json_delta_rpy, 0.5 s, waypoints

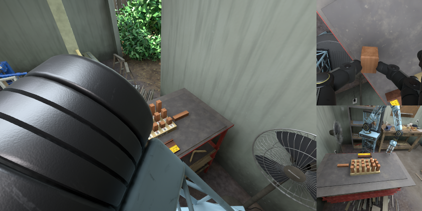R 292 496 110, 14 -17 -98, 99 6 13, 25, tips 0 -26 175, 30 100 174, 0 23 177, -30 96 176. Base. Camera 25 203 823, 76 -1 -65, -2 -100 0

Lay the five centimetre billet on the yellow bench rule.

{"arm": {"position": {"x": 75.7, "y": -108.6, "z": 1.5}, "rotation": {"roll": 10.6, "pitch": 8.6, "yaw": -60.5}, "grip": 0.07, "thumb": {"thumb_x": 0.0, "thumb_y": 28.8, "thumb_z": -12.7}, "index": {"index_x": 0.0, "index_y": -2.7, "index_z": 1.3}, "middle": {"middle_x": 0.0, "middle_y": -43.4, "middle_z": -22.8}, "ring": {"ring_x": 0.0, "ring_y": -0.8, "ring_z": 0.5}}, "base": {"forward": -0.2, "left": 0.0, "turn_left": 0.0}}
